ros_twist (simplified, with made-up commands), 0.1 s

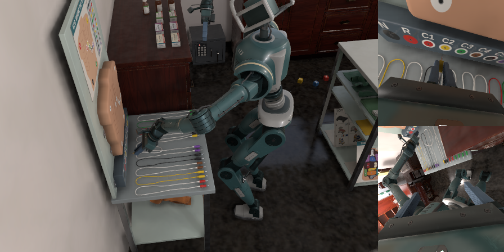R 324 -87 1178, -5 60 -80, 17 -79 -59, 110. L 555 425 813, 65 23 -73, 34 -94 0, 10. Base. Camera -22 1460 2028, 21 -71 -68, -97 -24 -4

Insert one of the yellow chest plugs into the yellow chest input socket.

right_twist: {linear: {x: 0.000, y: 0.000, z: 0.000}, angular: {x: 0.00, y: 0.00, z: 0.00}}
right_gripper: {position: 0.110}
left_twist: {linear: {x: 0.023, y: -0.008, z: -0.007}, angular: {x: 0.00, y: 0.00, z: 0.00}}
left_gripper: {position: 0.000}
cmd_vel: {linear: {x: 0.000, y: 0.000}, angular: {z: 0.00}}
